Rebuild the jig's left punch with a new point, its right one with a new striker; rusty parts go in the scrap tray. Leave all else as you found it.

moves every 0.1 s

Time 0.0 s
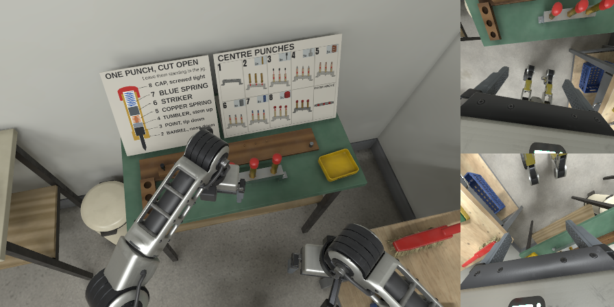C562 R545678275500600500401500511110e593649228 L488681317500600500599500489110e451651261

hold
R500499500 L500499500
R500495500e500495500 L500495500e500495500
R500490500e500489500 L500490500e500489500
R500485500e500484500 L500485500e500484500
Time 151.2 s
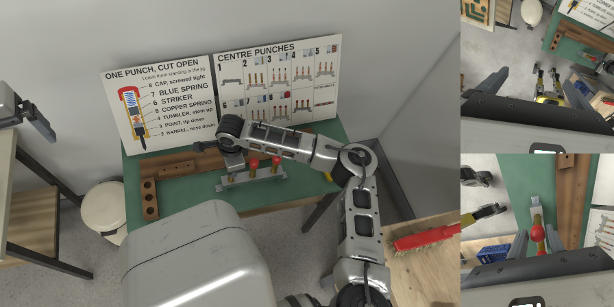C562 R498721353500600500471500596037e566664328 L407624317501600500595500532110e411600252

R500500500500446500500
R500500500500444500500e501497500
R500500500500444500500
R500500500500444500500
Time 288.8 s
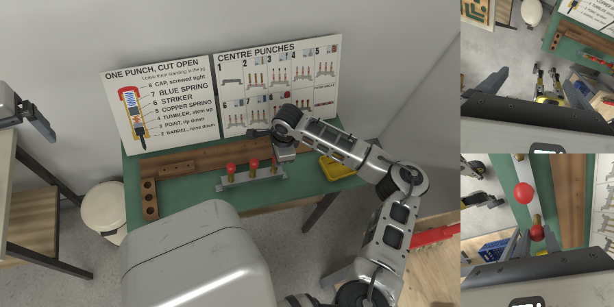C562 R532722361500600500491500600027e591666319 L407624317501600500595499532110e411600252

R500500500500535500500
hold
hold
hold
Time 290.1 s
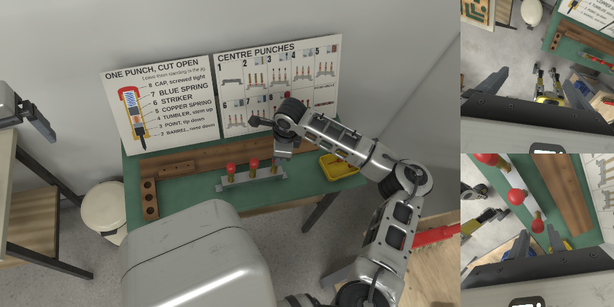C562 R533713360500600500512500599040e592664319 L407624317501600500595500532110e411600252

R515469486500500500540
R521468480500500500540
R523468477500500500540e524486483
R521473479e519487485
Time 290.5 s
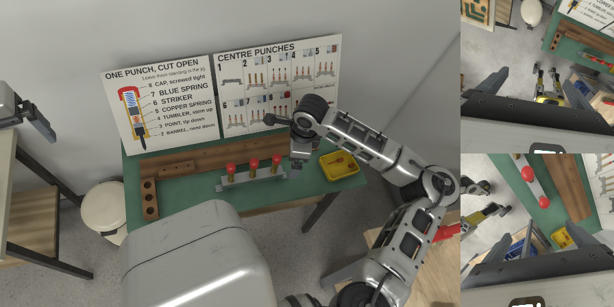C562 R542700352500600501513499599110e600659313 L407624317501600500595499532110e411600252

R516480485
R509488491
hold
hold
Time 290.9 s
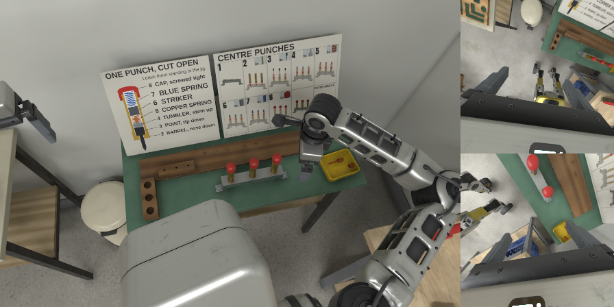C562 R545695349500600500513500599110e604656310 L407624317501600500595500532110e411600252

R500500500
hold
hold
hold
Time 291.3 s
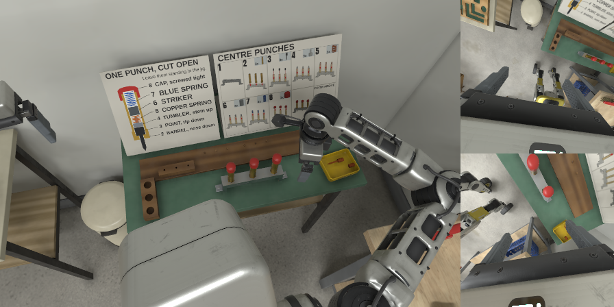C562 R545695348500600500513500599110e604656310 L407624317501600500595500532110e411600252

hold
hold
hold
hold
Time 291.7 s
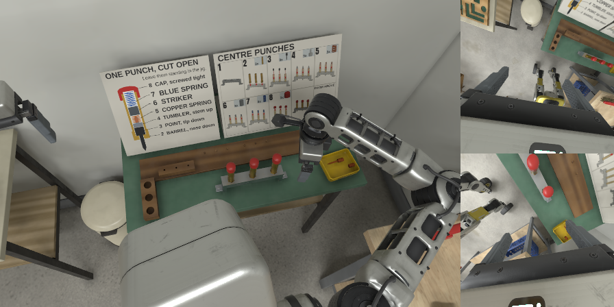C562 R545695348500600500513500599110e604656310 L407624317501600500595500532110e411600252

done
